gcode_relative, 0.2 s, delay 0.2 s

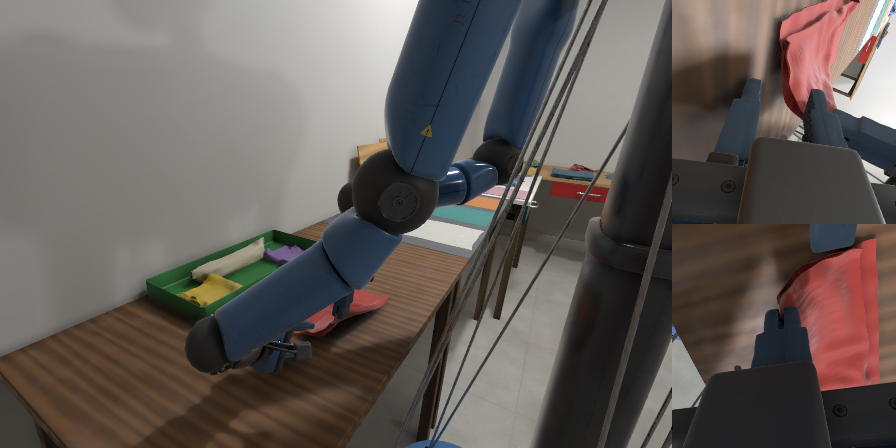R 305 102 72, 5 10 -99, 100 0 5, 2. L 348 172 33, 0 -88 -47, 0 -47 88, 36. Base. Camera -2 626 456, 50 -80 -32, -84 -54 4

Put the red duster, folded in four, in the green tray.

T1 G91 G1 X0.0 Y0.0 Z0.0 A0.0 B0.0 C0.0 S0.1
T2 G91 G1 X0.0 Y0.0 Z0.0 A0.0 B0.0 C0.0 S36.5
